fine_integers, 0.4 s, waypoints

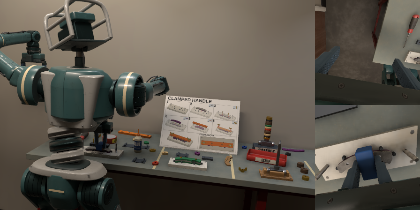R 256 -4 848, 1 0 -100, 4 -100 0, 30. L 367 430 1156, 0 0 -100, 0 -100 0, 110. Base. Camera -1151 -572 1388, 96 20 -21, 21 -98 5
25610,-414,84845,-31405,-550,-177,2972,36741,43050,115559,-31413,-19,-12,11000,0,0,0

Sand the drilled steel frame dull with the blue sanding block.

25510,-4476,84547,-31363,-567,-183,2099,36763,43050,115538,-31417,-17,-6,11000,-3,27,4
